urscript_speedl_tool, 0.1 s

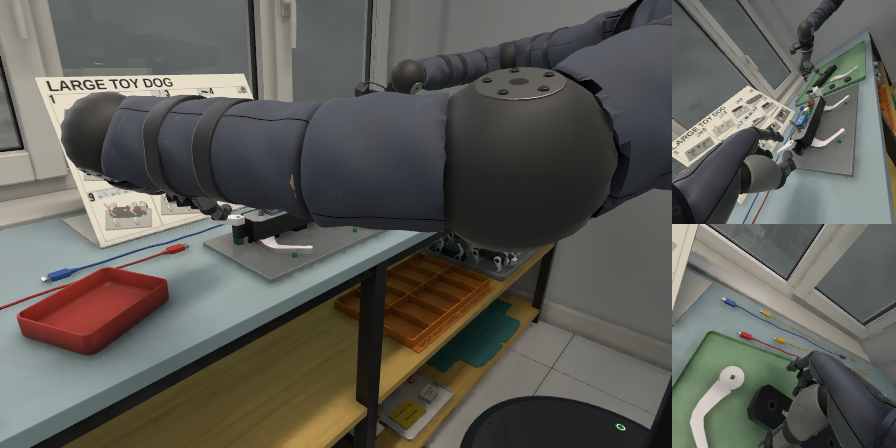R 91 231 1025, 0 100 0, -45 0 89, 71, tips 15 -12 123, 16 105 124, 6 44 74, -10 40 66, -22 39 60. L -162 207 521, 2 93 37, -5 37 -93, 0, tips 32 -64 110, 24 -110 122, 6 -40 66, -10 -38 59, -22 -37 55. Base. Camera 1024, 1 37 93, 100 -2 0

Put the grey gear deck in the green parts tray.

speedl(in_tool([0.000, 0.000, 0.000, 0.00, 0.00, 0.00]), a=5) # right
rq_move(66) # right
set_thumb([0.000, 0.000, 0.000]) # right
set_index([0.000, 0.000, 0.000]) # right
set_middle([0.000, 0.000, 0.000]) # right
set_ring([0.000, 0.000, 0.000]) # right
set_little([0.000, 0.000, 0.000]) # right
speedl(in_tool([0.000, 0.000, 0.000, 0.00, 0.00, 0.00]), a=5) # left
rq_move(95) # left
set_thumb([-0.050, 0.185, -0.025]) # left
set_index([-0.011, 0.001, 0.007]) # left
set_middle([0.000, -0.011, 0.025]) # left
set_ring([0.000, 0.000, 0.000]) # left
set_little([0.000, 0.000, 0.012]) # left
set_base([0.000, 0.000, 0.00])
